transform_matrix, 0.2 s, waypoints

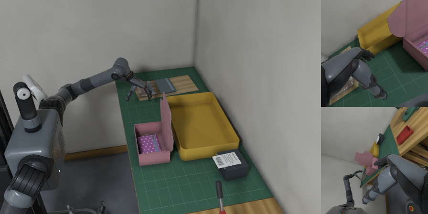R 266 -305 936, -10 98 16, 95 15 -29, 96, tips 17 -13 122, 29 106 123, 6 107 125, -18 107 121. L 498 433 879, -9 -16 -98, -99 -11 11, 96, tips 17 18 119, 29 -108 122, 6 -109 124, -18 -109 120. Base. Camera 461 -1048 1912, 9 80 -59, 99 -11 0
right matrix: 0.305 0.947 -0.103 0.266 -0.120 0.145 0.982 -0.305 0.945 -0.288 0.158 0.936; gripper: 0.096; thumb: 0.017 -0.013 0.122; index: 0.029 0.106 0.123; middle: 0.006 0.107 0.125; ring: -0.018 0.107 0.121
left matrix: 0.128 -0.988 -0.088 0.498 -0.980 -0.112 -0.162 0.433 0.150 0.107 -0.983 0.879; gripper: 0.096; thumb: 0.017 0.018 0.119; index: 0.029 -0.108 0.122; middle: 0.006 -0.109 0.124; ring: -0.018 -0.109 0.120
base: 0.000 0.000 0.000

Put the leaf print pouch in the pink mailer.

right index: 0.029 0.106 0.124
left matrix: 0.135 -0.988 -0.079 0.504 -0.983 -0.124 -0.134 0.482 0.123 0.096 -0.988 0.875; thumb: 0.017 0.017 0.119; index: 0.029 -0.111 0.121; middle: 0.006 -0.112 0.122; ring: -0.018 -0.112 0.119
